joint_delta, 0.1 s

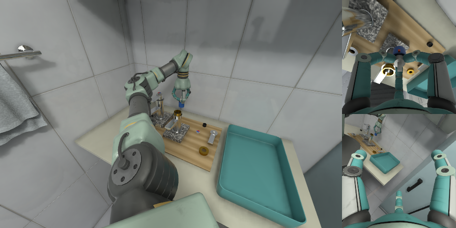R joints 18 52 44 125 -76 98 -139, 301 -285 405, 34 94 -7, 94 -33 7, 142, tips 0 -82 147, 71 41 147, -71 41 147. L joints 118 90 -101 71 -146 134 -50, 310 708 195, 1 0 -100, 94 33 1, 18, tips 0 18 132, 14 -8 131, -15 -9 131. Torso joints 414. Base. Head 72 35. Camera 43 93 576, 25 77 -58, 95 -31 0

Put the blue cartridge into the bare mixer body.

L504523537562437586770485t500486491i481511484m519511484 B500500500
